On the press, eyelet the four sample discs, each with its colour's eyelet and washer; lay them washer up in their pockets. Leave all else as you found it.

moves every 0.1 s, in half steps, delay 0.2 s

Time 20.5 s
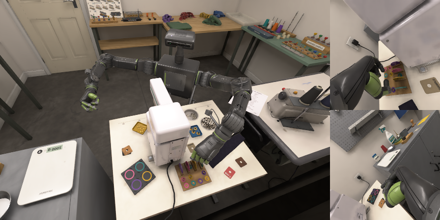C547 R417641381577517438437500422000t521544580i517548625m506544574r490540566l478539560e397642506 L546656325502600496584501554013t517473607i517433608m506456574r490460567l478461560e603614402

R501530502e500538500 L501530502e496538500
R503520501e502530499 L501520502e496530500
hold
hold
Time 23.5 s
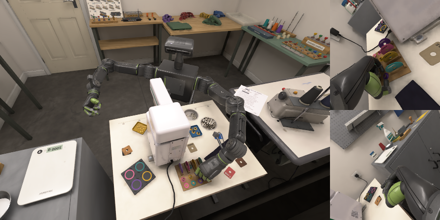C547 R417649381577517438437500422000t521544580i517548625m506544574r490540566l478539560e397652505 L557684317504600496592498539013t517473607i517433608m506456574r490460567l478461560e603641395

hold
L501500502
hold
L501502502
L501502502
L501502502
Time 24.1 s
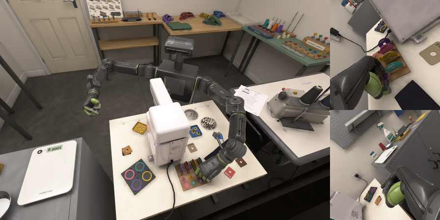C547 R417649381577517438437500422000t521544580i517548625m506544574r490540566l478539560e397652505 L557684317504600496592498539013t517473607i517433608m506456574r490460567l478461560e603641396

L503502501
L503504501
hold
Li500500501
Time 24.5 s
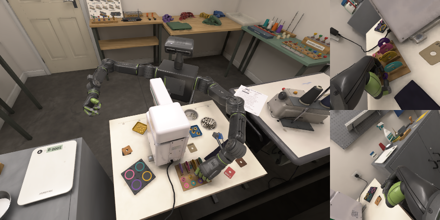C547 R417649381577517438437500422000t521544580i517548625m506544574r490540566l478539560e397652505 L557685317504600496592498539013t517473607i517433607m506456574r490460567l478461560e603642395

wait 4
L503502501t500495500i500504501
hold
Li500504501
Li500505501
Li500500501
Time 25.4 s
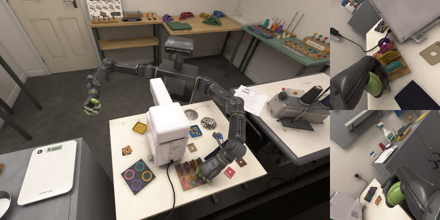C547 R417649381577517438437500422000t521544580i517548625m506544574r490540566l478539560e397652505 L556685317504600496592498539007t517469607i518436608m506456574r490460567l478461560e603642395

Lt500502499i500501499r500500499l500500499
Lt500500499i500501499m500500498r500500497l500500498
L503502501t501499499i501503499m500500497l501500497
Lm500500497r500500497
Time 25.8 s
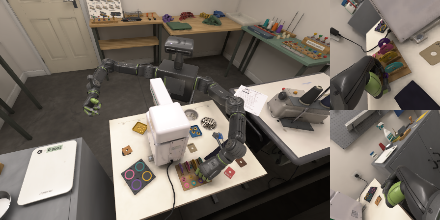C547 R417649381577517438437500422000t521544580i517548625m506544574r490540566l478539560e397652505 L556685317504600496592498539007t517469606i518438607m506456574r490460566l478461559e603642395

Lm500500497r500499497l501499498
Li500502500m500500497l500499498
Lt500498499
Lr500499499
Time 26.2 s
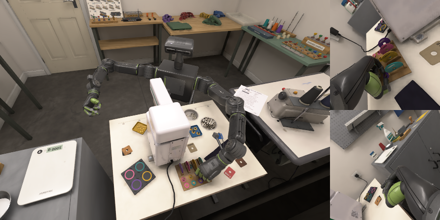C547 R417649381577517438437500422000t521544580i517548625m506544574r490540566l478539560e397652505 L556685317504600496592498539007t518469606i519439607m506456570r490460562l479460556e603642395

L502492503
L501474502
L501454502
L501440502
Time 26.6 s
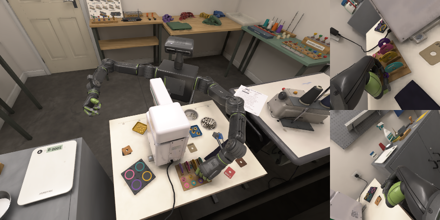C547 R417649381577517438437500422000t521544580i517548625m506544574r490540566l478539560e397653505 L557684317504600496592498539006t518468606i518439608m506456569r490459561l479460555e603642395

L499434506501498502500
L491436512503496505500
L481442526506494510500
L470448540508490516500e528474518
